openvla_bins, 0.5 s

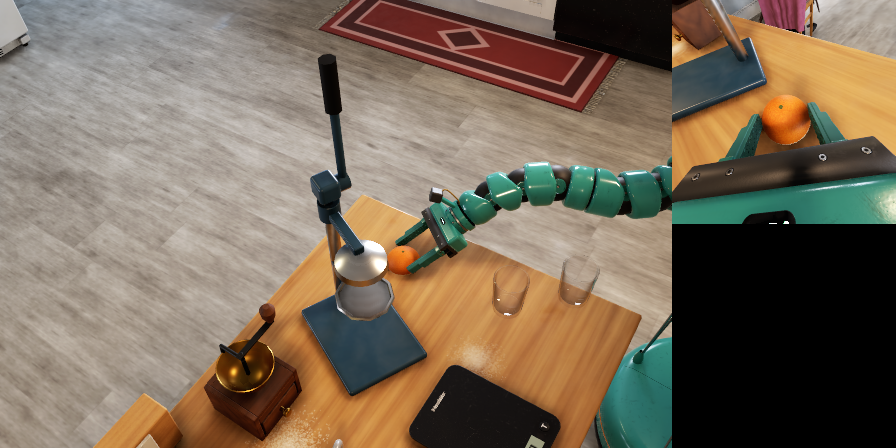R 153 65 1425, -76 57 31, -26 -71 66, 64. Camera 1142, -9 -66 -75

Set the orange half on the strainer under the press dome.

129 128 127 128 128 128 139
